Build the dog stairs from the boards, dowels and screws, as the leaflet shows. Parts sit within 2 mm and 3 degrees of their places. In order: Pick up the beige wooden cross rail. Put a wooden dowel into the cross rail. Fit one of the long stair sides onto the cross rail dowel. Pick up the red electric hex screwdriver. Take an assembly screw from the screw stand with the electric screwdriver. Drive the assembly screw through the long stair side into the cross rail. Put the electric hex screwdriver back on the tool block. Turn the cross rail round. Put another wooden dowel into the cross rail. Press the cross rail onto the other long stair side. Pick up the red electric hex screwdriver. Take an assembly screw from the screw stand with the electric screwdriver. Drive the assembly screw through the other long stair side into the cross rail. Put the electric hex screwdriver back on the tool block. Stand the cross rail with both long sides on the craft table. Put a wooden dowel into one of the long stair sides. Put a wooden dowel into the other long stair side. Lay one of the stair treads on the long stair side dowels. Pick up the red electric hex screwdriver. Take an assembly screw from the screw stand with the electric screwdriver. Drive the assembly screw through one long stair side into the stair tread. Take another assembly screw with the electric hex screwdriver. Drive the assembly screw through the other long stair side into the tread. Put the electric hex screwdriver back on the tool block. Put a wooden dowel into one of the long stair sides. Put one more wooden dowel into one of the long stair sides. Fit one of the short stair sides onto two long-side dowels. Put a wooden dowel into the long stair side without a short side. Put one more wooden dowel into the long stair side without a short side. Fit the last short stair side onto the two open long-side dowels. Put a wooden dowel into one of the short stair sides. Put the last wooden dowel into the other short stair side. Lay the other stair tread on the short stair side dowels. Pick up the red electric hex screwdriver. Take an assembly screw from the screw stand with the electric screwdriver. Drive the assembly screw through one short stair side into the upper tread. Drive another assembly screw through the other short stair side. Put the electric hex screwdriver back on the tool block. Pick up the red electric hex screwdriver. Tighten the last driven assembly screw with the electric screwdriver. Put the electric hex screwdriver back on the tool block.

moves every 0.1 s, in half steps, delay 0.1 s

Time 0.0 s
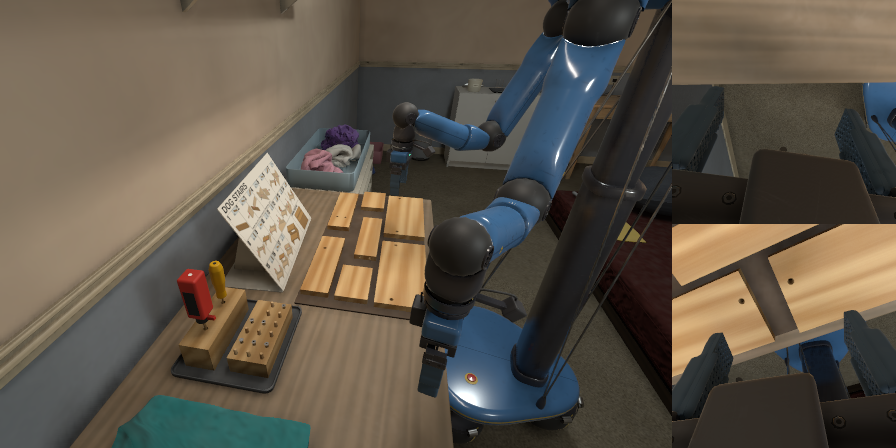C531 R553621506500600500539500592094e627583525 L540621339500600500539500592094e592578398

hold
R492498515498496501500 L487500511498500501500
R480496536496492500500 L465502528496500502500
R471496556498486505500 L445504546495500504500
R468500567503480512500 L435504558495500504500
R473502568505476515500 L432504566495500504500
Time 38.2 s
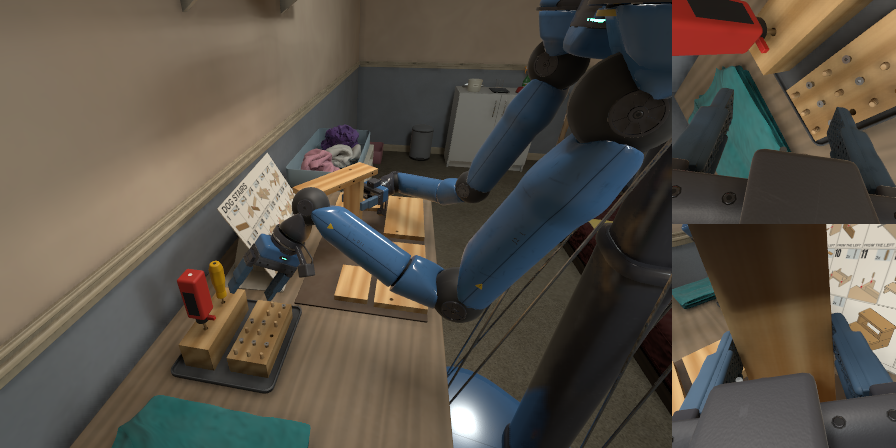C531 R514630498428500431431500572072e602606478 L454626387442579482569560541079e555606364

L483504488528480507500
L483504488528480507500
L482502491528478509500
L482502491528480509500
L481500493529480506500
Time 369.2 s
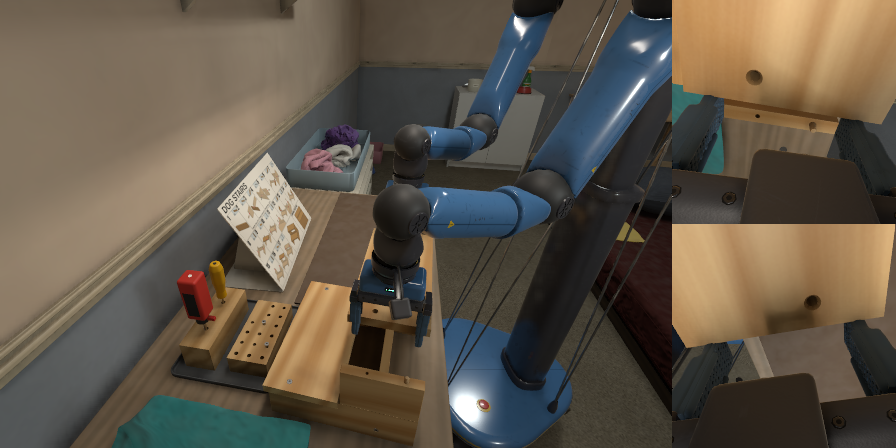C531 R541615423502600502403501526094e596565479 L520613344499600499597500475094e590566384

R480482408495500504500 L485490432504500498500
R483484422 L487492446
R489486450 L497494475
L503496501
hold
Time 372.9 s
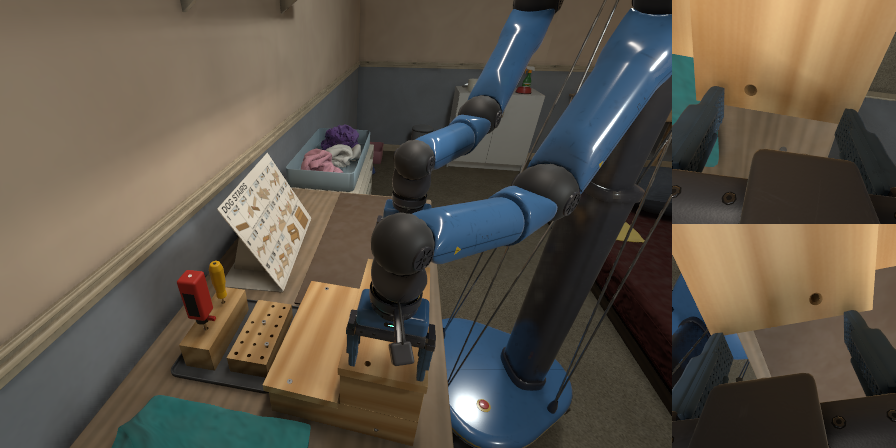C531 R538617404500600501403500525094e589549463 L521618337499600501597501475094e589564380

R497516490 L502522504
R500518500 L501522502
R501518502 L501520502
R500518500 L500512500
R499520498 L499496498
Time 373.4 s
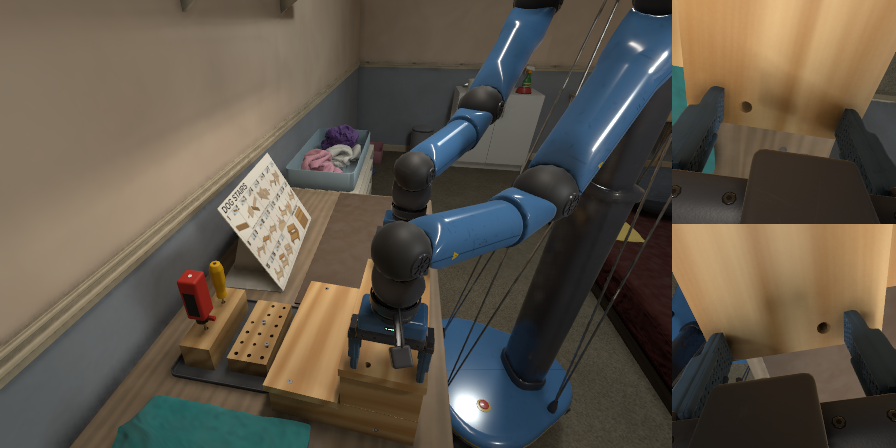C531 R538621401500600501403500525094e587546461 L521621338500600500597500475094e588564380

R500506500 L499472498
R499484503 L497448495
R501462502 L497458495
R502448504
R503462505 L503496501
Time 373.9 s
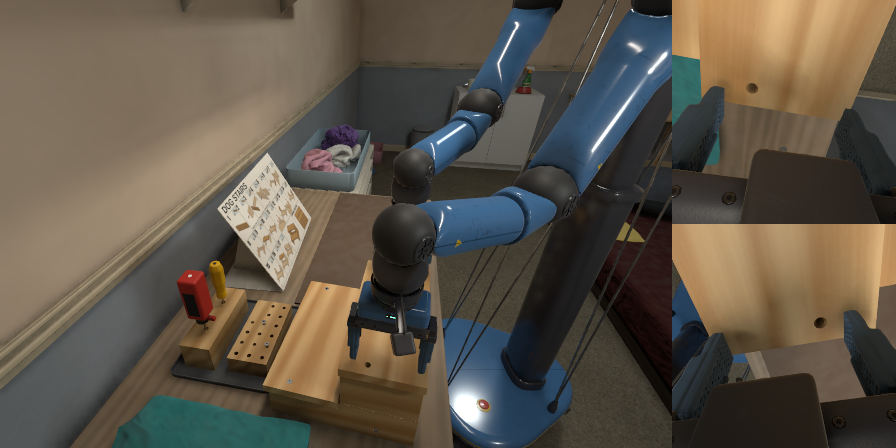C531 R537618401500600501403500525094e588548462 L520614337500600501597501475094e588564379

R502484504
hold
hold
hold
hold
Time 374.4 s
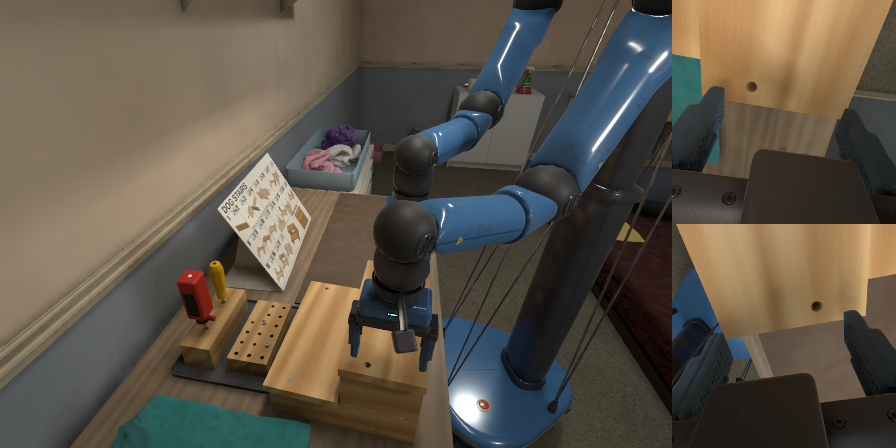C531 R538613402500600501403500525094e589549463 L521613337500600501597501475094e588563379

hold
L503498501
hold
hold
hold
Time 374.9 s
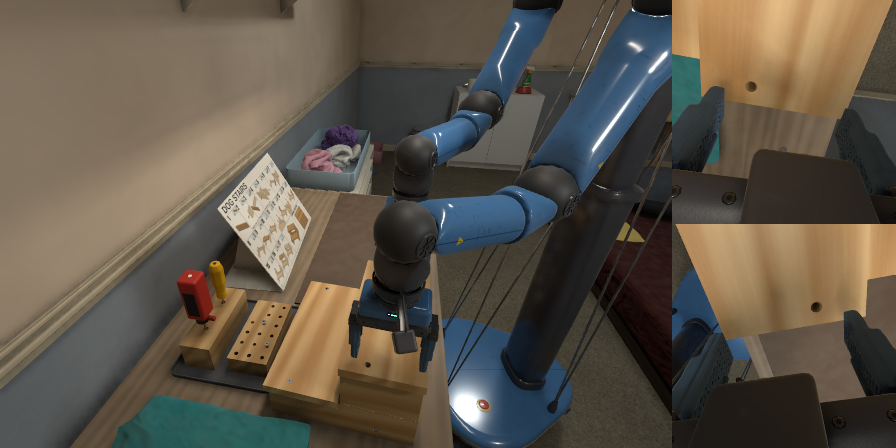C531 R538613402500600501403500525094e589549463 L521613337500600501597501475094e588564379

B501500499
B505499495
B512498489
B518496482
B523494476
B527493473
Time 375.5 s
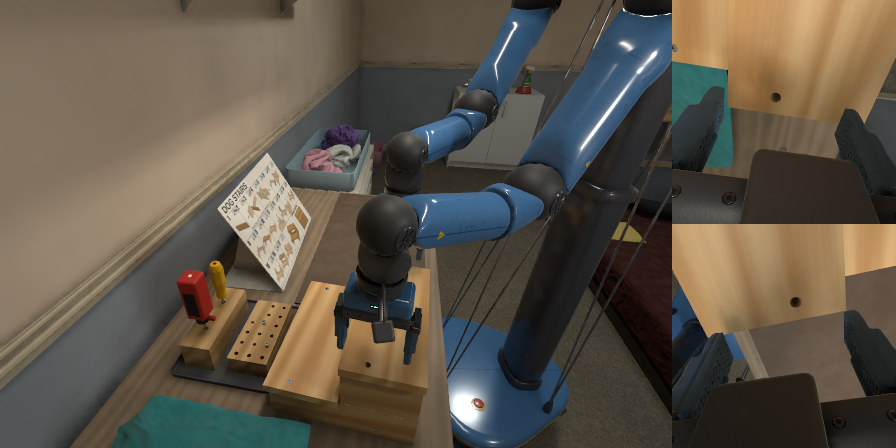C531 R532613406499600501404499528094e584549466 L513613342499600501596501472094e581564382

B530493471
B530493469
B528493470
B525494473
B521495478
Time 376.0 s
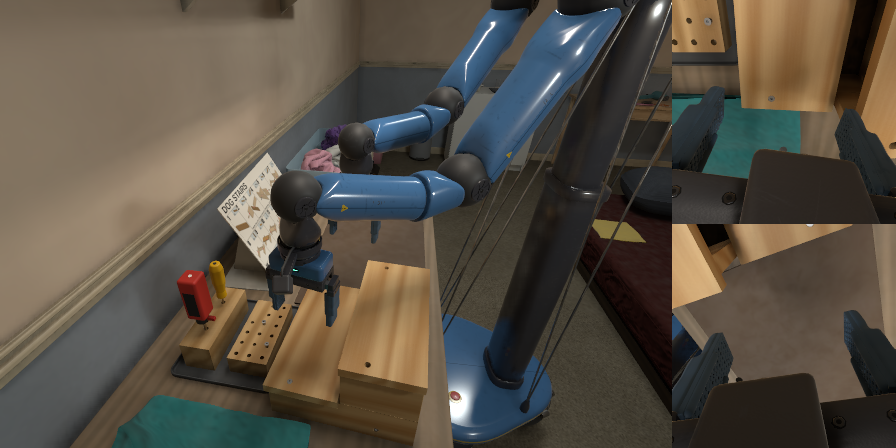C531 R510613425500600501408500538094e570549478 L484614363500600501592500462094e557564395

B517496483
B511498489
hold
hold
hold
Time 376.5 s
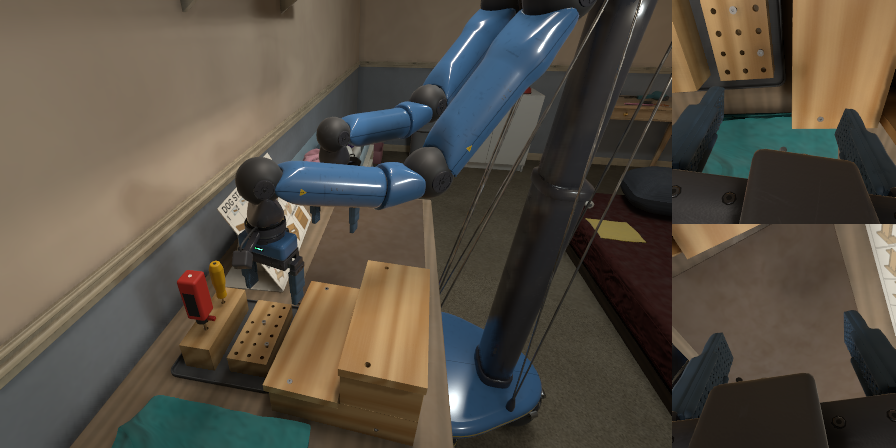C531 R500613435500600501410500543094e563549484 L471614375500600501590500457094e546564402

hold
hold
hold
hold
hold
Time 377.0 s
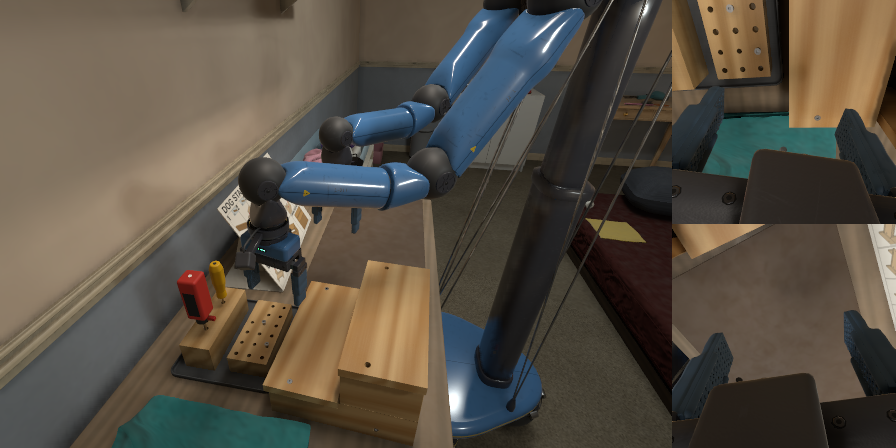C531 R501613434500600501410500543094e563549484 L472613374500600501590501457094e546564402

hold
hold
L498496505499488503486
L493496512497476504500
L489496519497470504500
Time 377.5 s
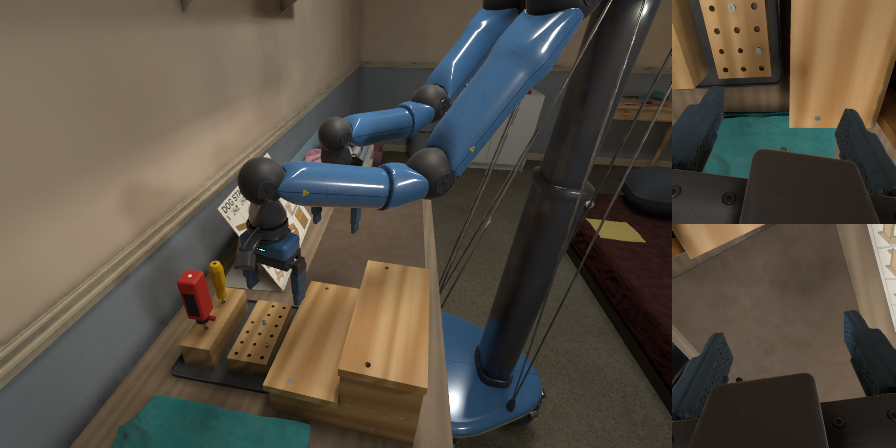C531 R501613434500600501410500543094e563549484 L471613374499600501592501460094e546564402

L487494519498466505500
L487494519499464507500
L489494519499462507500
L492494520498462505500
L490494520499464507500
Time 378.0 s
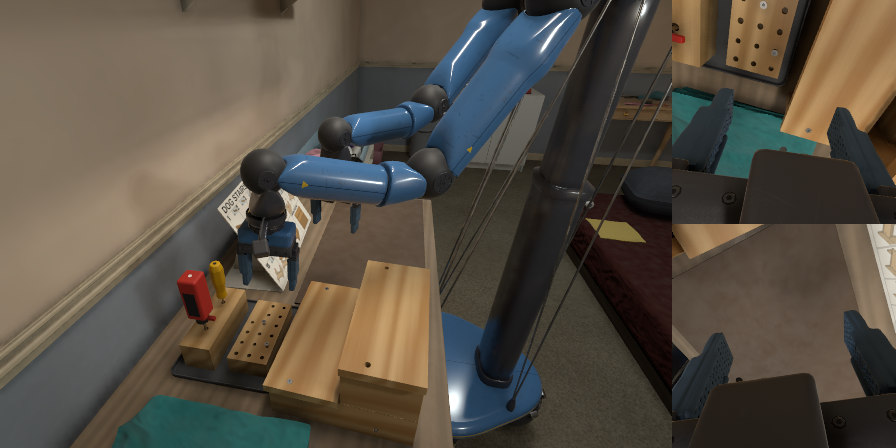C531 R501613435500600501410500543094e563549484 L468612380494600498599506492080e547565405

L490494520499464507500
L490494520501464506500
L488492521502464508500
L490494520502464508500
L493496519501470506500
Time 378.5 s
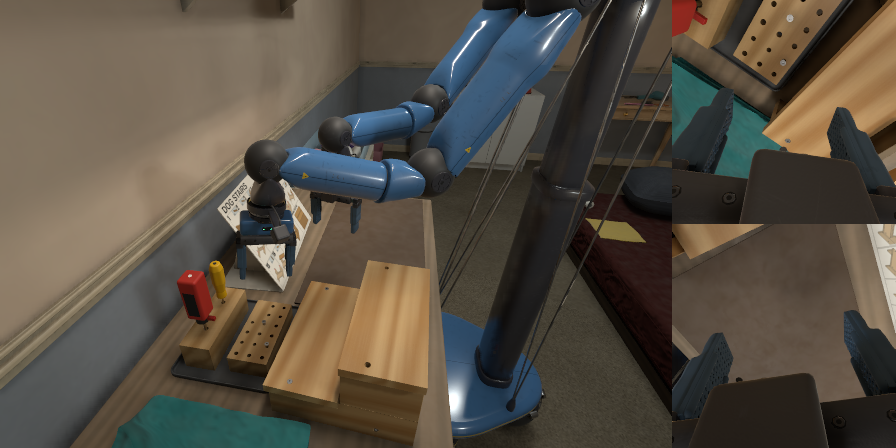C531 R501613435500600501410500543094e563549484 L465610385489599495596512526080e548566409

L496496515500476504500
L497496508501486502500
hold
hold
hold
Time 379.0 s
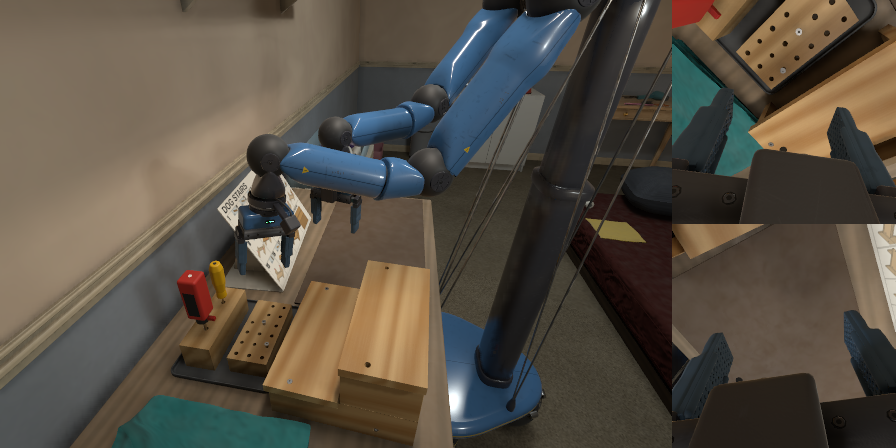C531 R501613435500600501410500543094e563549484 L464609388487599493589515544080e548567410

L488506499504494509500
L476512500510488515500
L470514501515484517500
L463514502517482521500
L465518501519480522500
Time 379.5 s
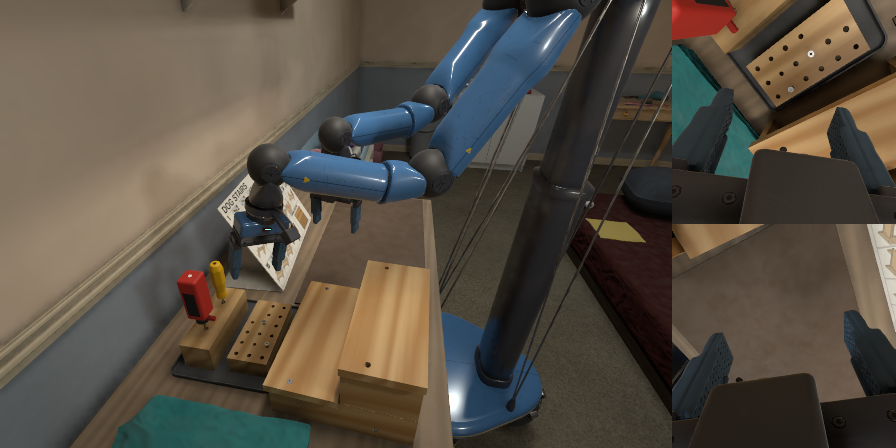C531 R501613435500600501410500543094e563549484 L458612388476597499582520553080e548567409

L471518500518478520500
L477518498519478517500
L478518495519478517500
L480518492519476517500
L484518490519476517500
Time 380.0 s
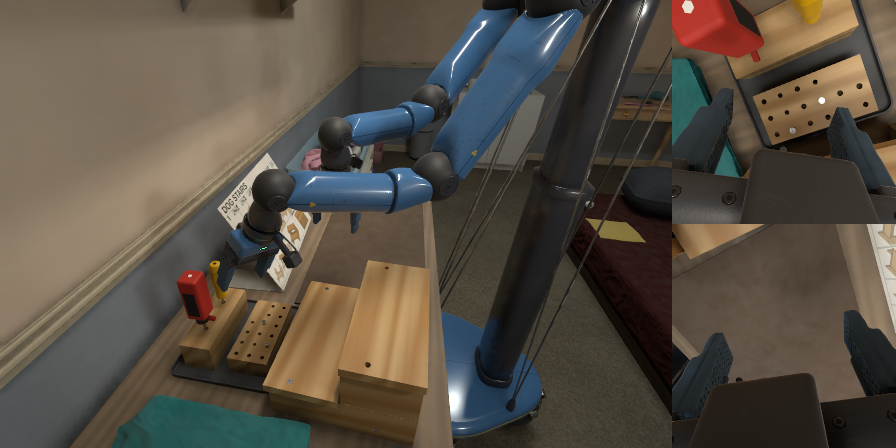C531 R501613435500600501410500543094e563549484 L451617388459591509565522573080e550568407

L488516488519476516500
L487514486519476516500
L485512487520476515500
L483508488520476515500
L479500488519476516500
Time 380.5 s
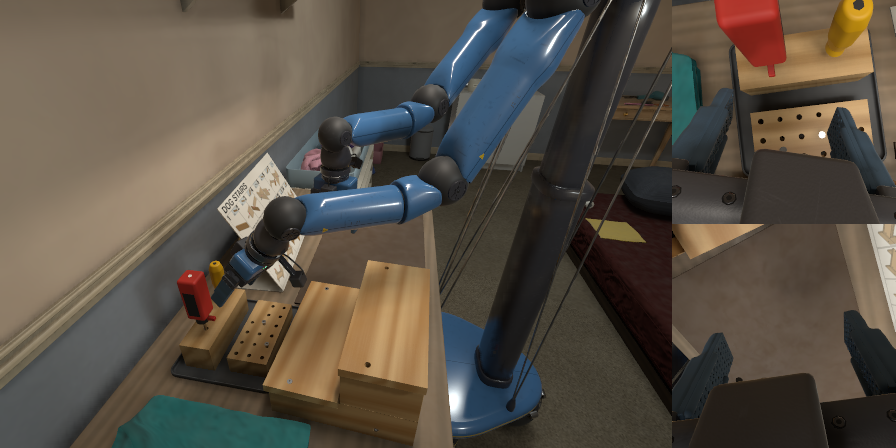C531 R501613435500600501410500543094e563549484 L446622384442580515541513590080e554569405

L474494492519476516500
L465484497518478518500
L456476501518480520500
L444484509515484517500
L436498515511490513500
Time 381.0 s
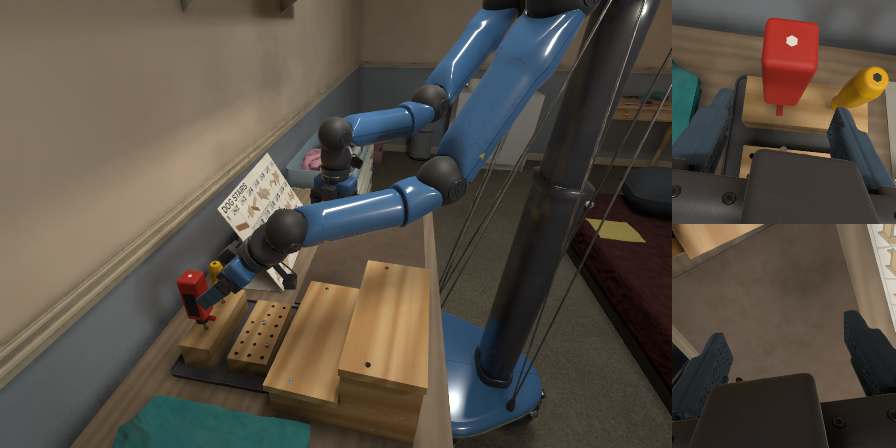C531 R501613435500600501410500543094e563549484 L437618383428568514522503598080e553568404

L438518514506494508500
L447532510502498504500
L462532509
L474522506
L488512503
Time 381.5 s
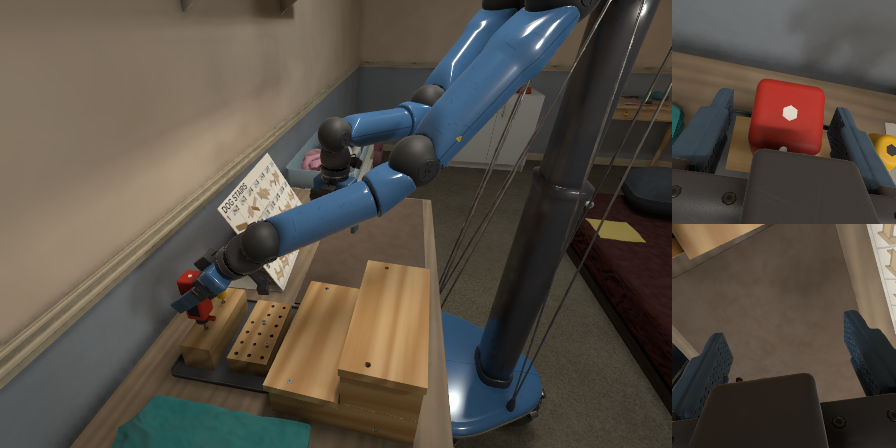C531 R500613435500600501410500543094e563549484 L422625386424564514518500598080e538557402

hold
hold
L502498499500500500460
L500500500500500500460
L500500500500500500460
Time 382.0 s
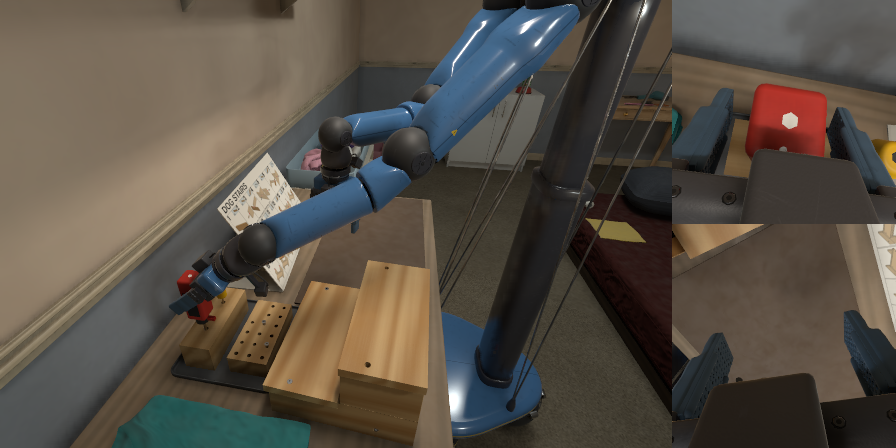C531 R501613435500600501410500543094e563549484 L421625386424564514518500598080e534554401

L500500500500500500460
L500500500500500500460
L500498500500500500460
L500498500500500500490
L500498500500500500490
L501498502500500500490
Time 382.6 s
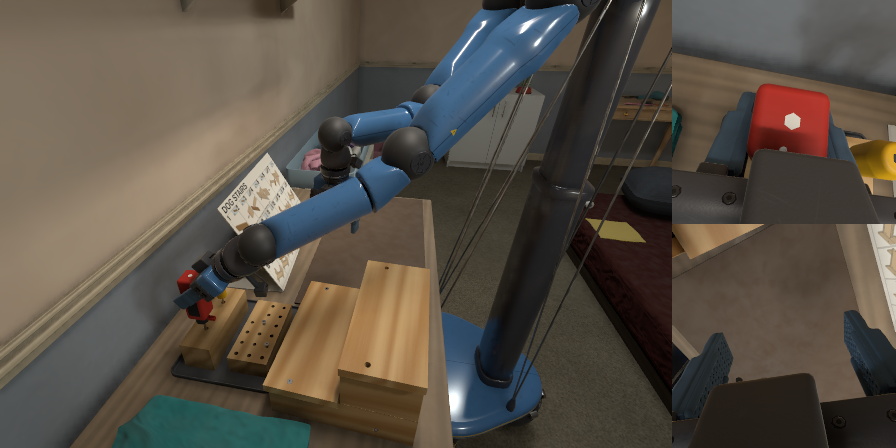C531 R501613435500600501410500543094e563549484 L421626386424564514518500598046e534553401

hold
hold
L502498499
L502498499500500500500
hold
hold
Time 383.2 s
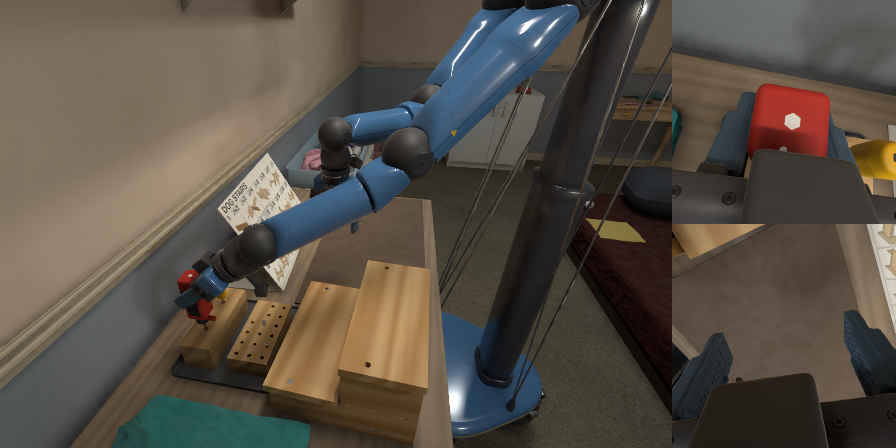C531 R501613435500600501410500543094e563549484 L421626386424564514518500598046e535554401

hold
hold
L501496502
hold
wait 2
L500470500
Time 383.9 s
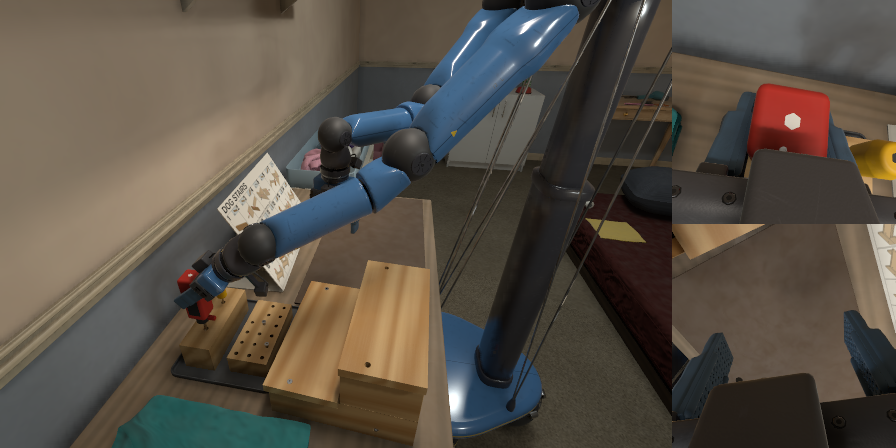C531 R501613435500600501410500543094e563549484 L421626386425564514518500598046e535554401

L503444501
L503430501
L503428501
L503442501
L503458501
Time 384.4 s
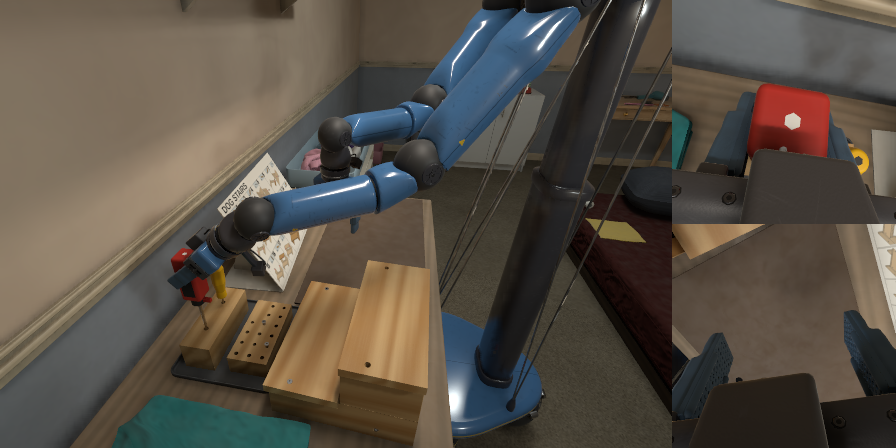C531 R501613435500600501410500543094e563549484 L422611386425564514518500598046e541560403

L505462502500504500500
L515462504500508500500
L546476513501516502500
L580494524499526503500
L597504531499532503500
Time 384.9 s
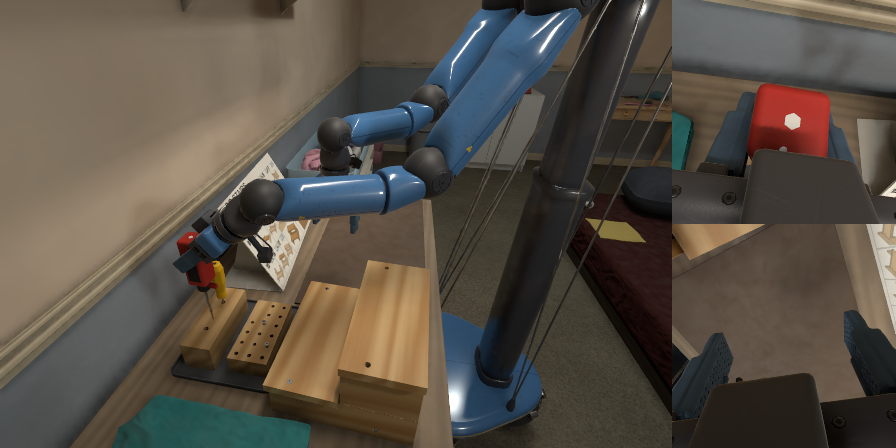C531 R500613435500600501410500543094e563549484 L431603389427564523530501595046e550567404

L601508534499534503500
L591514532500530500500
L575520526502524499500
L545528516502516499500
L519534507500508500500
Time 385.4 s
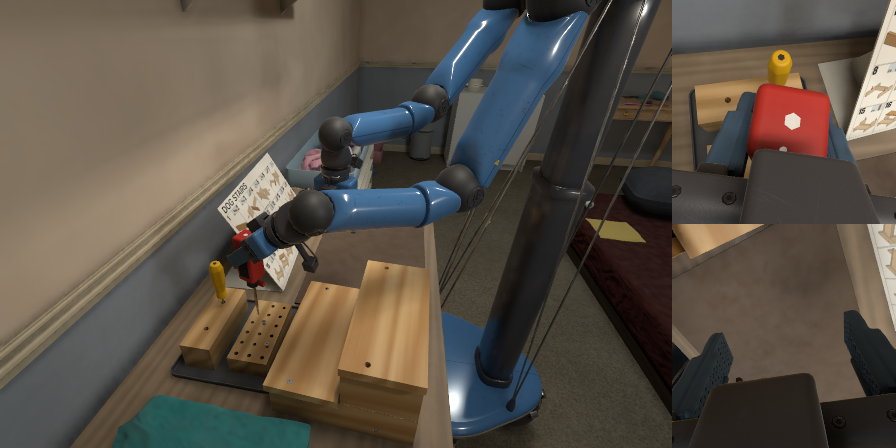C531 R501613435500600501410500543094e563549484 L453608396434564539552501586046e564574407

L505522502
L503506501
hold
hold
L503502501
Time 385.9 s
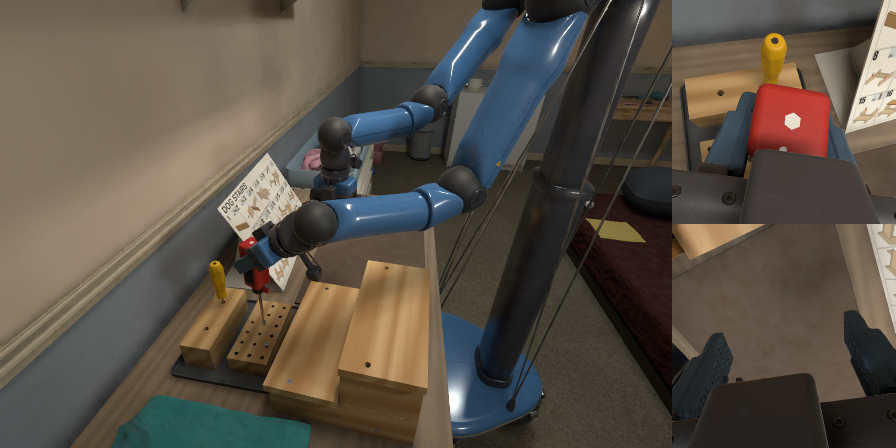C531 R501613435500600501410500543094e563549484 L453611397434564540553501585046e565574407

L501506502
L501508502
L501508502
L501508502
L503508501
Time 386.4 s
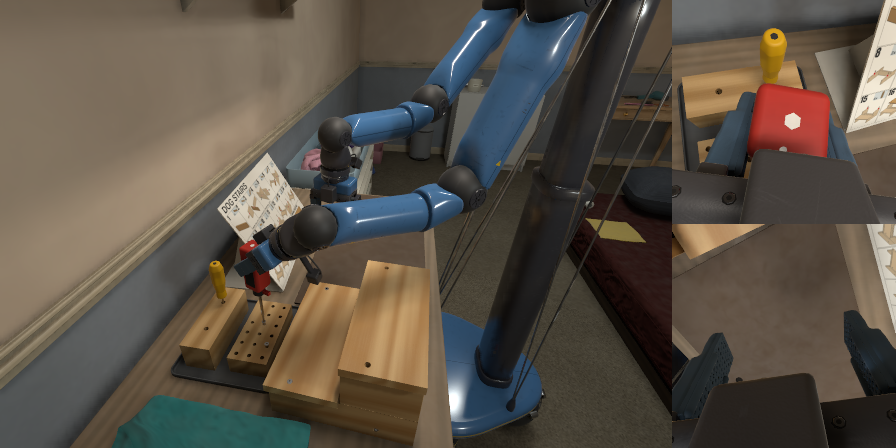C531 R501613435500600501410500543094e563549484 L453613397434564540553501585046e565574407

hold
hold
hold
hold
hold
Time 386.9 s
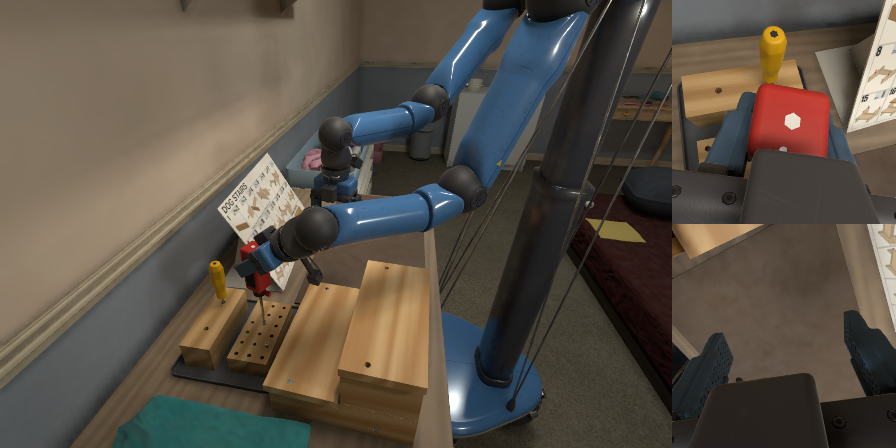C531 R501613435500600501410500543094e563549484 L453614397434564540552501585046e565574407

hold
hold
hold
hold
hold
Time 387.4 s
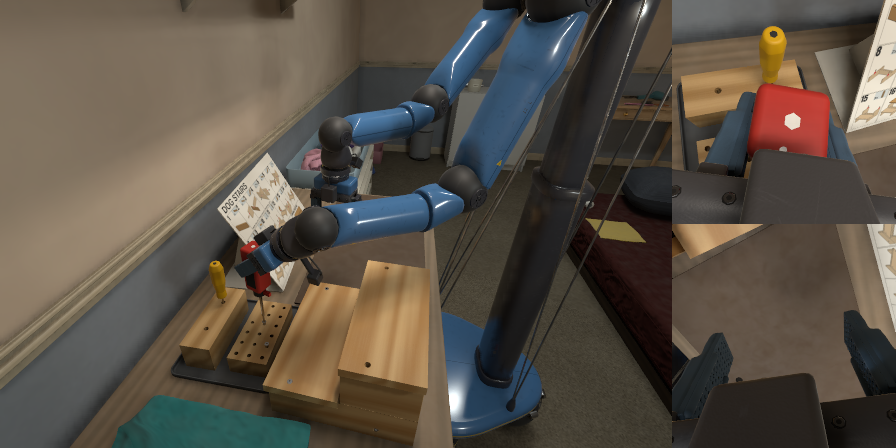C531 R501613435500600501410500543094e563549484 L454614397434564540553501585046e565574407

hold
hold
hold
hold
hold
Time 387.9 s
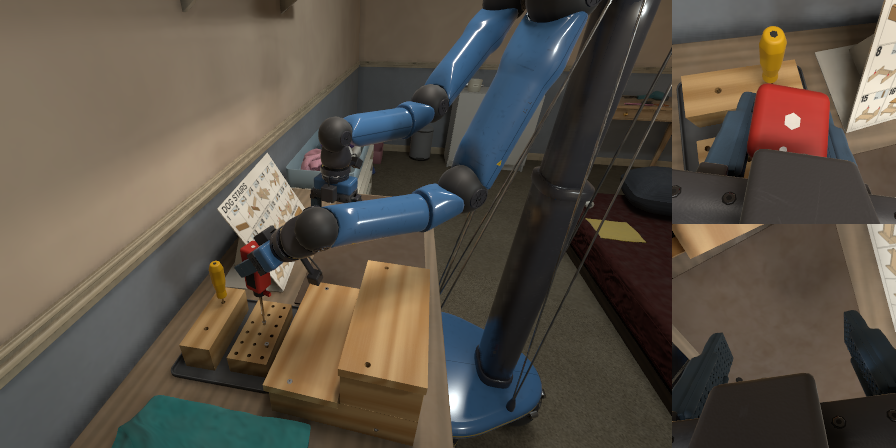C531 R501613435500600501410500543094e563549484 L454614397434563540553501585046e565574407

hold
hold
hold
hold
hold
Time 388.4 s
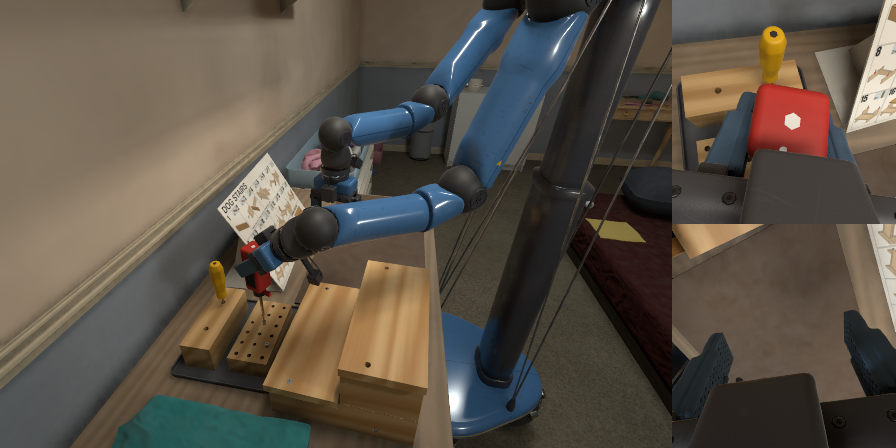C531 R501613435500600501410500543094e563549484 L454614397434563540552501585046e565574407

hold
hold
hold
hold
hold
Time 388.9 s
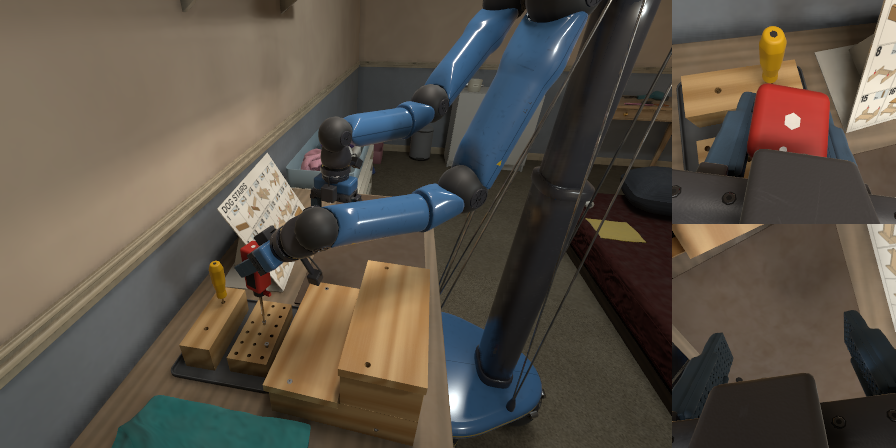C531 R501613435500600501410500543094e563549484 L454614397434564540552501585046e565574407

hold
hold
hold
L500494500
L500486500
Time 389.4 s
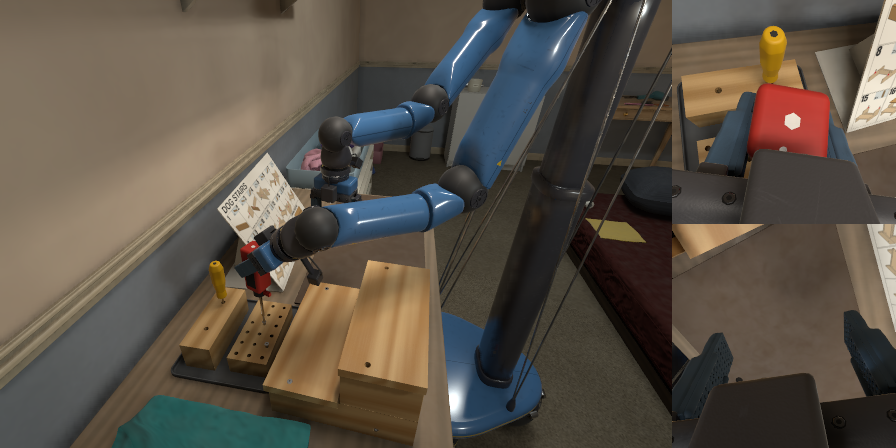C531 R501613435500600501410500543094e563549484 L454614397434564540553501585046e565574407

L500478500
L500472500
L501466502
L503464501
L502464499
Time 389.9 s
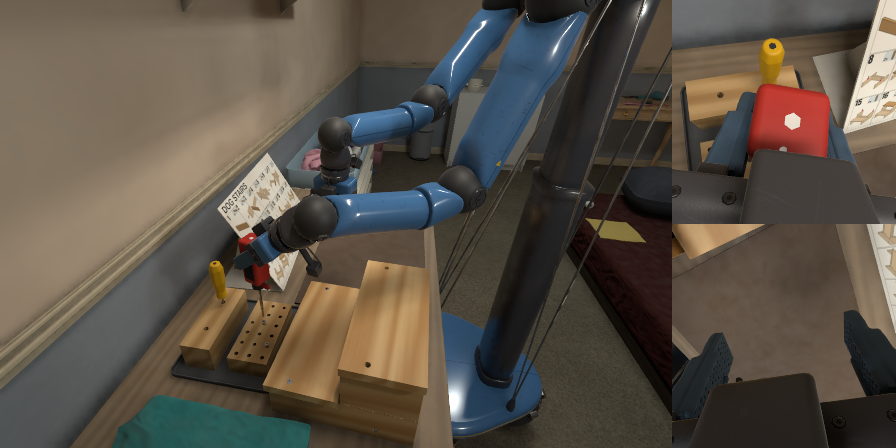C531 R501613435500600501410500543094e563549484 L453608397434564540553501585046e565574407

L500464500
L500464500
L500464500
L500476500
hold
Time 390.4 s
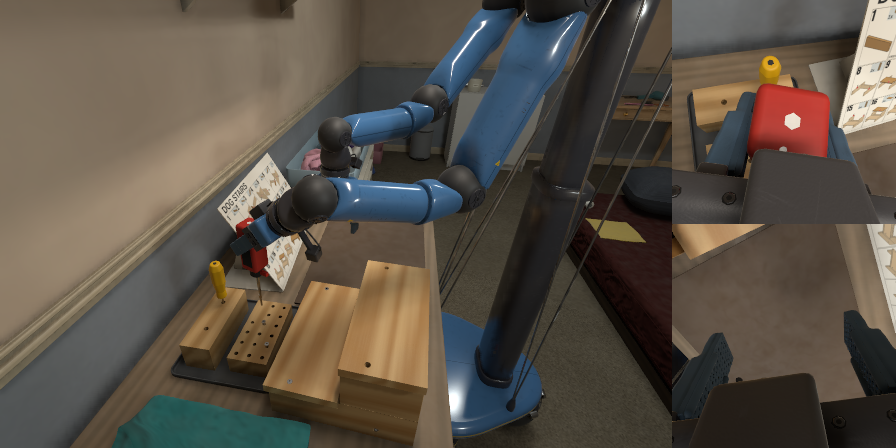C531 R501613435500600501410500543094e563549484 L453599397434564540553501585046e564574407

hold
L502514499
L502530499
L502536499
L502534499
